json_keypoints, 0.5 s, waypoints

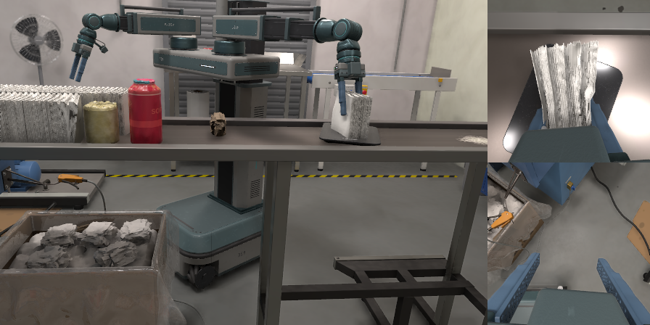R 555 -214 934, 36 -3 -93, -8 -100 0, 80. L 146 848 935, 20 32 -93, 87 -50 1, 38. Camera 1151 1493 1152, -64 -70 -32, -75 66 4
{"right": {"points": [512.2, -210.5, 1045.8, 559.5, -164.1, 934.0, 551.5, -263.8, 933.9]}, "left": {"points": [122.6, 809.7, 1046.0, 171.2, 833.8, 935.1, 121.4, 862.6, 934.5]}}

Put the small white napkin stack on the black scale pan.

{"right": {"points": [512.3, -210.4, 1046.0, 559.6, -163.9, 934.2, 551.6, -263.6, 934.1]}, "left": {"points": [122.9, 810.6, 1045.6, 188.9, 824.5, 934.9, 104.4, 873.4, 933.8]}}
